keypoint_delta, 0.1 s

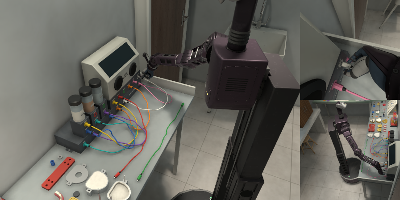R -56 905 1391, -73 67 -16, 36 57 73, 12, tips 13 23 104, 13 57 106, 6 37 57, -8 34 51, -18 33 46. Base. Camera 1012, 0 62 79, 100 0 0

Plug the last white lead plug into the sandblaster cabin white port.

R512501497501503502497498496t500499500i500500500m500500504r500500502l500500500 B500500500
